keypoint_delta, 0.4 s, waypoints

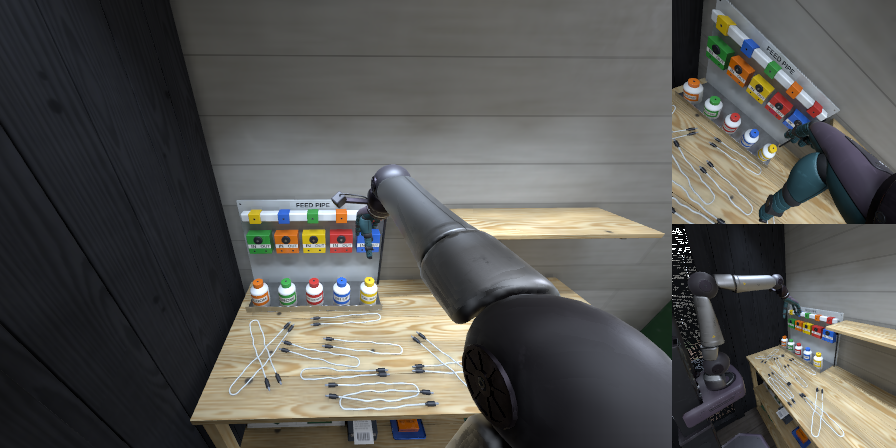R 81 347 537, 0 100 0, -13 0 99, 96, tips 15 -12 123, 21 106 124, 4 106 125, -13 107 122, -28 104 102. Base. Camera 838, 0 47 88, 100 0 0

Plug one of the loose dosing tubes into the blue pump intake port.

R500500500499500500500500500 B533559453
